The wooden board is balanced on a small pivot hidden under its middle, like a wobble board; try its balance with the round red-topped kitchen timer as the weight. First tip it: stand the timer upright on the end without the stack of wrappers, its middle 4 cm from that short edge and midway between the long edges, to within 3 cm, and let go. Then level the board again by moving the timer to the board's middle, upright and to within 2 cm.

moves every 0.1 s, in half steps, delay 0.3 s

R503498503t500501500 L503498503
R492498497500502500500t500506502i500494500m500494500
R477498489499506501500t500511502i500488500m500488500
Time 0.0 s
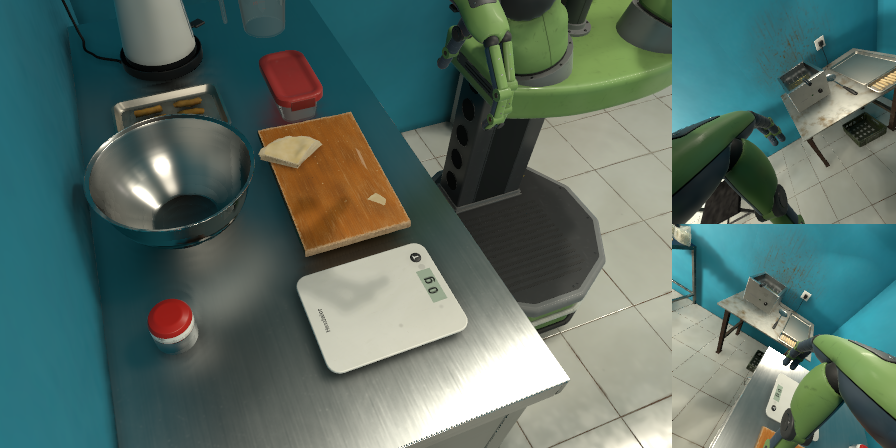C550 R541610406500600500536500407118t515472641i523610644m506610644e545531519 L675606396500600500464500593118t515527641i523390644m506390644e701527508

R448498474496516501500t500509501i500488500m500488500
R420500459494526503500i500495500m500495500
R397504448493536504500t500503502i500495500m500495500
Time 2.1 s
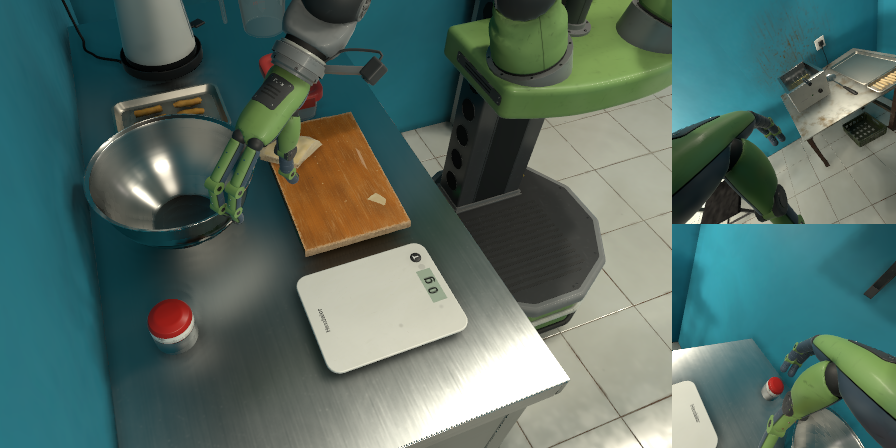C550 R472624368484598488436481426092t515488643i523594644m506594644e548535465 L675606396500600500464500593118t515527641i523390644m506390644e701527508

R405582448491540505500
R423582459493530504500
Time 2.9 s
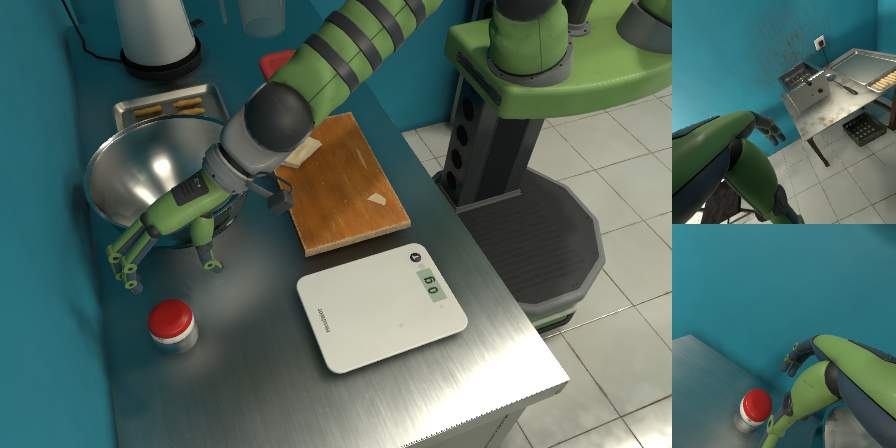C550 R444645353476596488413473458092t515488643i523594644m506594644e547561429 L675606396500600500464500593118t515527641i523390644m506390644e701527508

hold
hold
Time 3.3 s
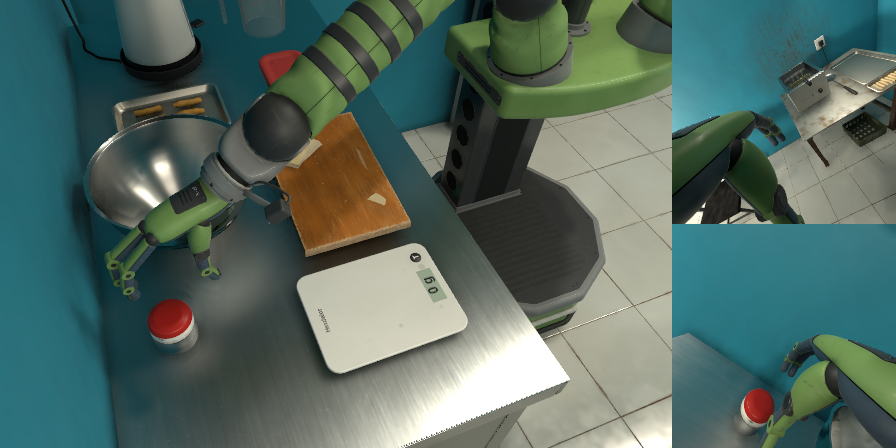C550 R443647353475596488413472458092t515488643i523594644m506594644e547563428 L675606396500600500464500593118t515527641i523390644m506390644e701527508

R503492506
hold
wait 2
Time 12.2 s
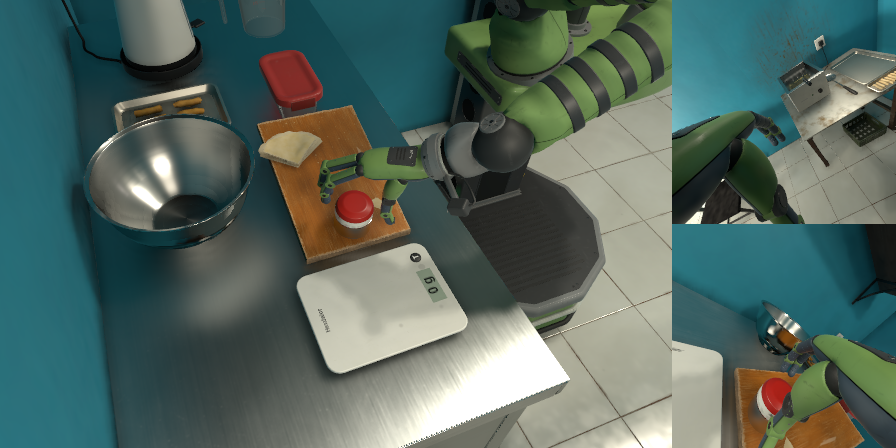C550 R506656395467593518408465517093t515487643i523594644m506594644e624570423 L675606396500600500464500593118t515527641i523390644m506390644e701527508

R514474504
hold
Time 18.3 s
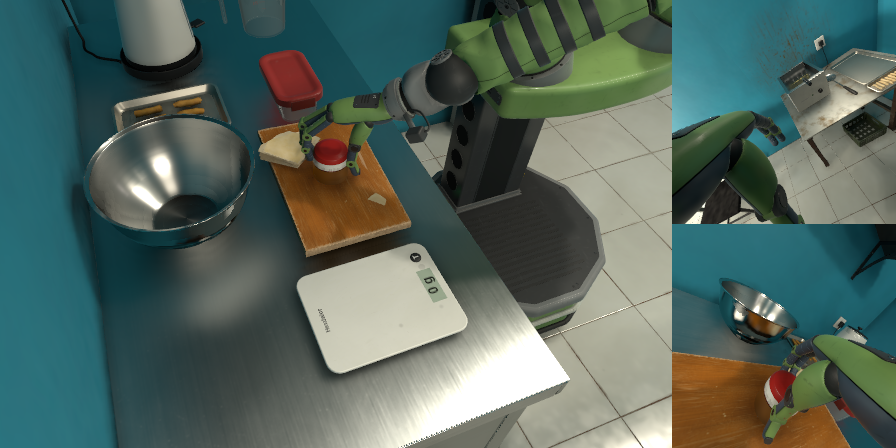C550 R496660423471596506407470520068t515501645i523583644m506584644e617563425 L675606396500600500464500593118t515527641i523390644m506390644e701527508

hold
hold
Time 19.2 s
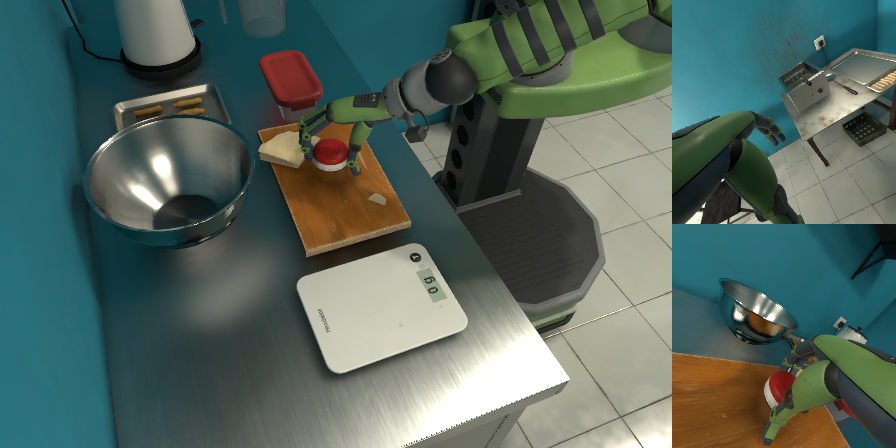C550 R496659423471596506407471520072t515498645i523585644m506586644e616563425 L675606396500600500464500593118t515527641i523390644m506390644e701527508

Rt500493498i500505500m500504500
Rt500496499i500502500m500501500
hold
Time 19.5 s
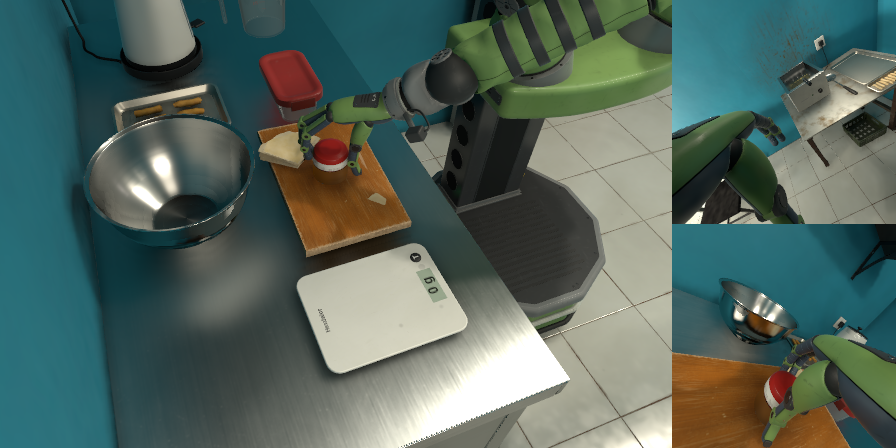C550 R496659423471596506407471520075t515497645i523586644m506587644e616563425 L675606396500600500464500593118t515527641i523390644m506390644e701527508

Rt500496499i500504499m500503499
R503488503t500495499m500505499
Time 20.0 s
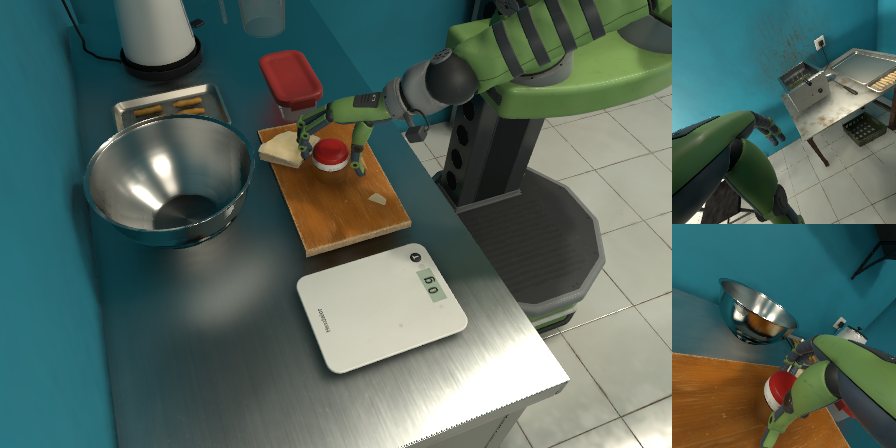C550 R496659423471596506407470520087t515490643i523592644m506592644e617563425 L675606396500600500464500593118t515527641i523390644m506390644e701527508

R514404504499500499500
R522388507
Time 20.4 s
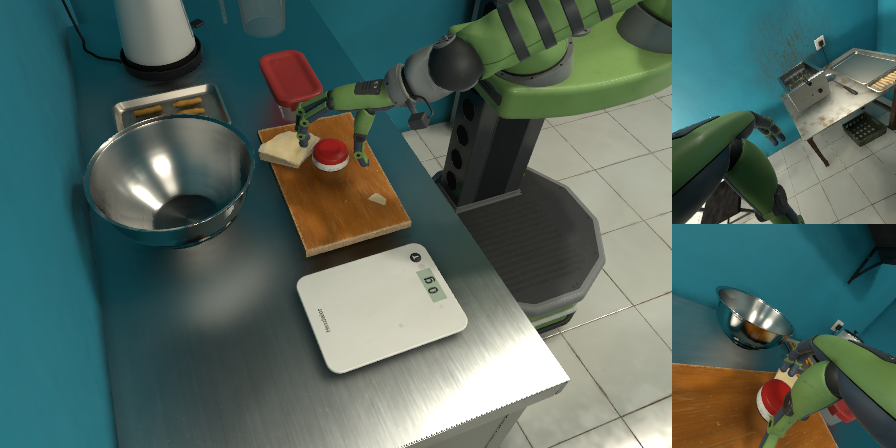C550 R496652423471596506407471520092t515487643i523594643m506595644e618559429 L675606396500600500464500593118t515527641i523390644m506390644e701527508

R536412508
R532436506
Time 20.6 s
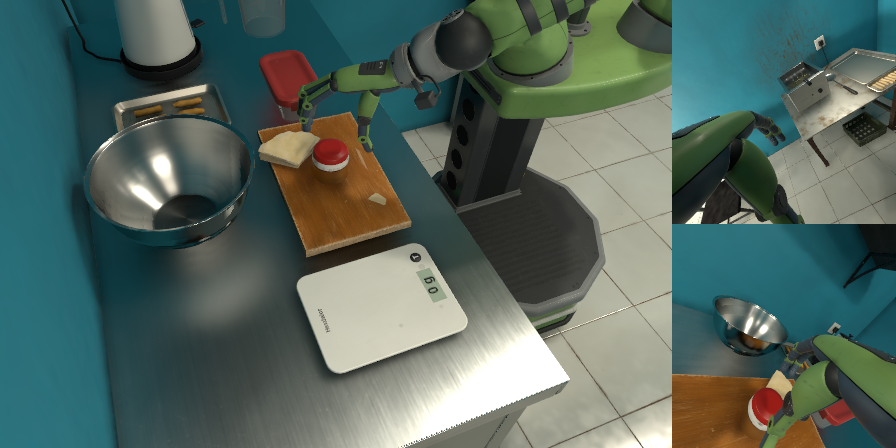C550 R498643423472596506406471520092t515487643i523594643m506595644e619553435 L675606396500600500464500593118t515527641i523390644m506390644e701527508

R521462505
hold
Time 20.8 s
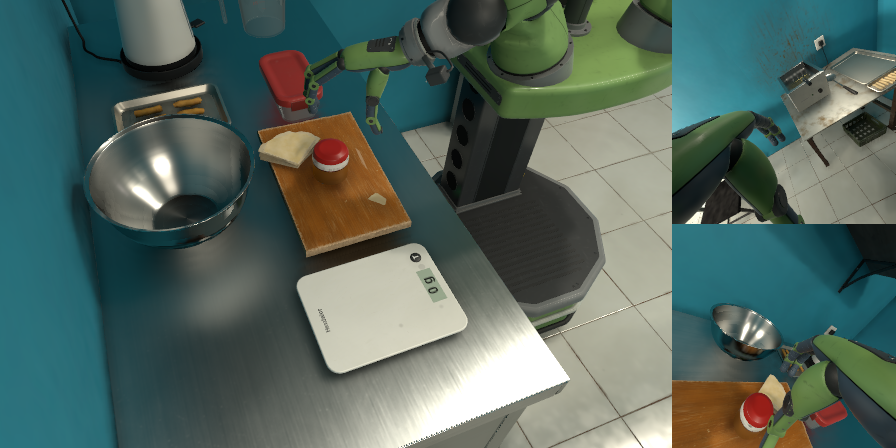C550 R501634424473596506406472520092t515487643i523594643m506595644e622548443 L675606396500600500464500593118t515527641i523390644m506390644e701527508

hold
hold
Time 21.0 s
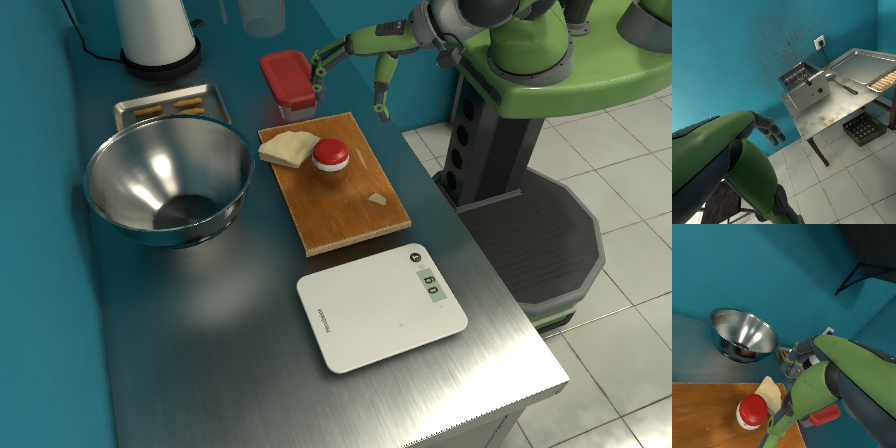C550 R504629424473596506406472520092t515487643i523594643m506595644e625545448 L675606396500600500464500593118t515527641i523390644m506390644e701527508

hold
hold
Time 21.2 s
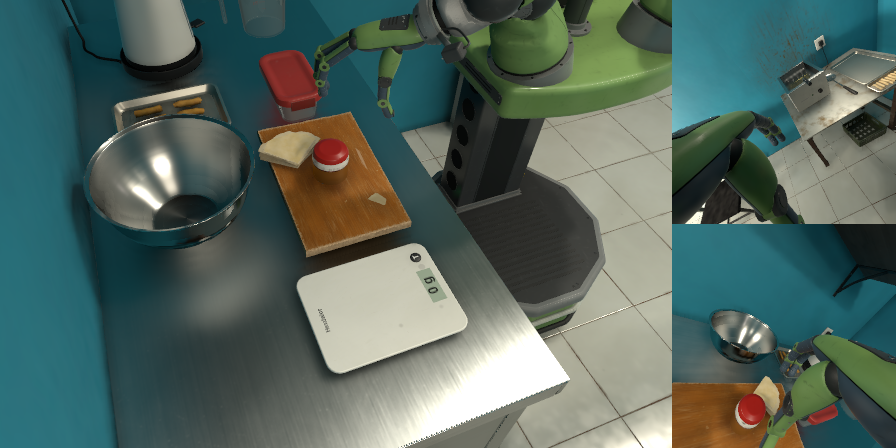C550 R505628424473596506406472520092t515487643i523594643m506595644e626545450 L675606396500600500464500593118t515527641i523390644m506390644e701527508

hold
hold
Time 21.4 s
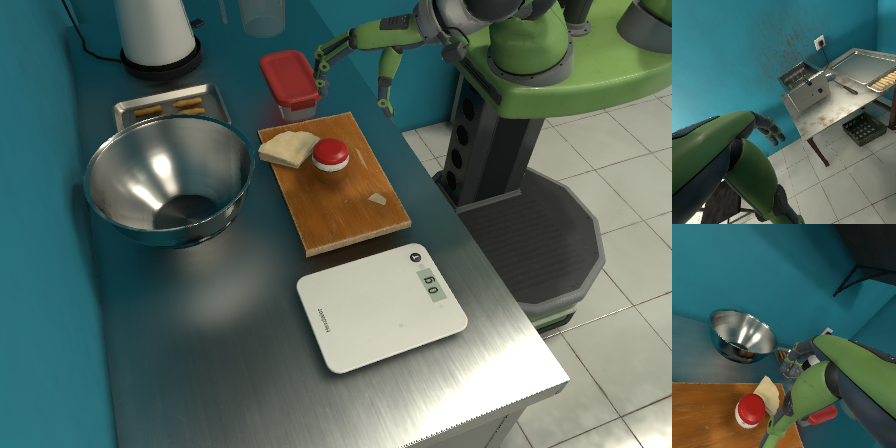C550 R505628424473596506406472520092t515487643i523594643m506595644e626545450 L675606396500600500464500593118t515527641i523390644m506390644e701527508

hold
hold
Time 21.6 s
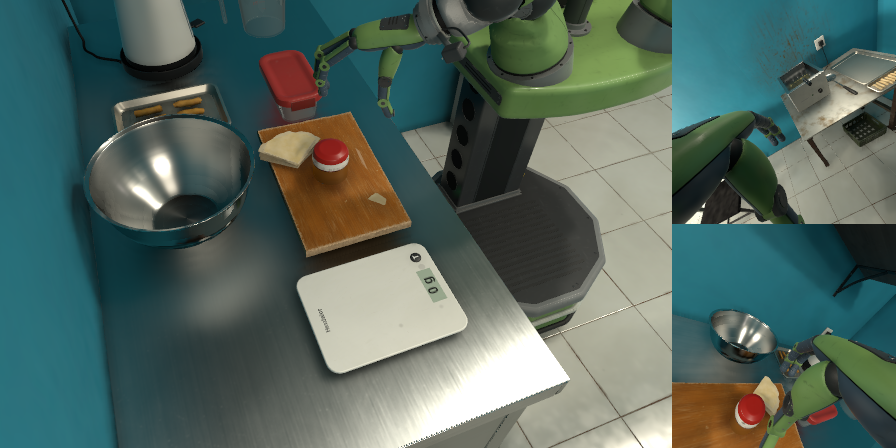C550 R505628424473596506406472520092t515487643i523594643m506595644e626545450 L675606396500600500464500593118t515527641i523390644m506390644e701527508

hold
hold
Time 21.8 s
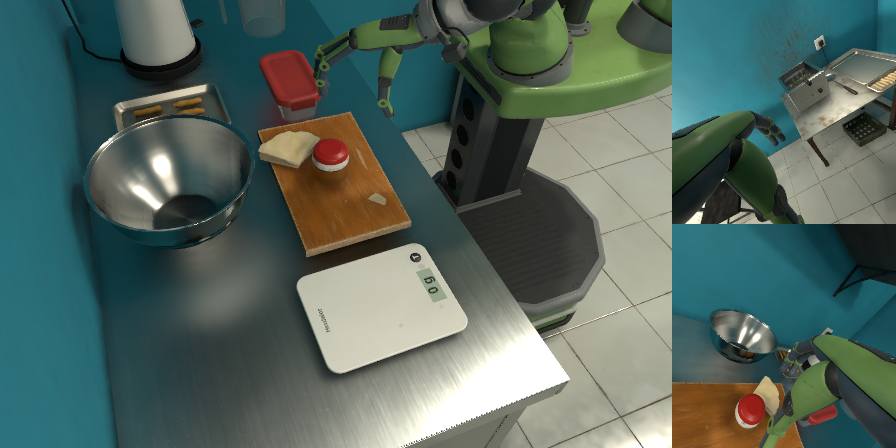C550 R505628424473596506406472520092t515487643i523594643m506595644e626545450 L675606396500600500464500593118t515527641i523390644m506390644e701527508

hold
hold
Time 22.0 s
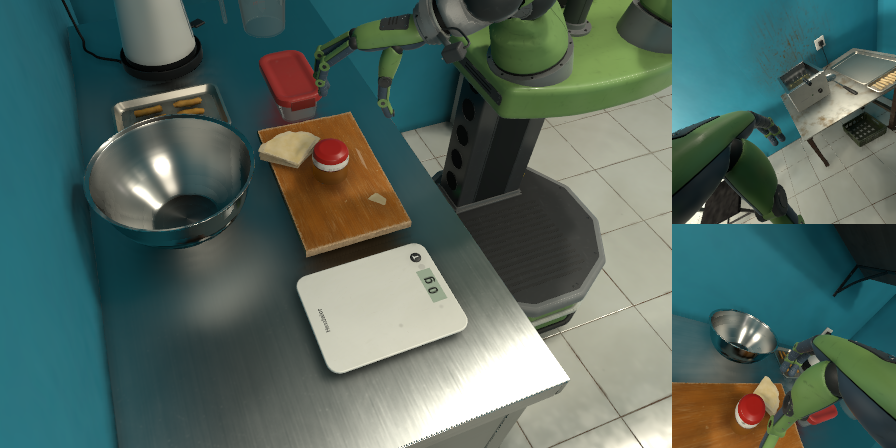C550 R505628424473596506406472520092t515487643i523594643m506595644e626545450 L675606396500600500464500593118t515527641i523390644m506390644e701527508

done
